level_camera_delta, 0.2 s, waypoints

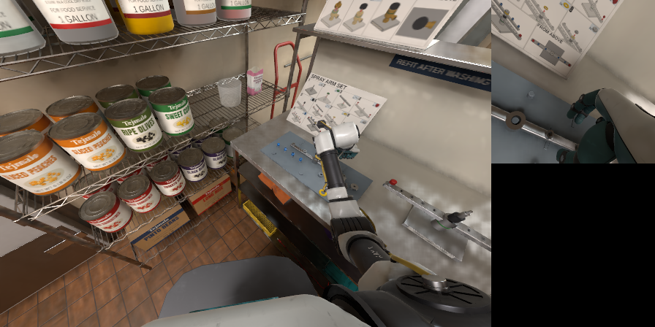R 402 541 499, -1 100 1, 83 1 56, 46, tips 15 16 125, 24 78 125, 6 77 125, -10 40 66, -21 39 60. Base. Camera 1525, 0 75 66, 100 0 0

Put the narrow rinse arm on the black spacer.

R461534560499487498500t499500500i500500500m500501500r500500500l501500499 B500500500
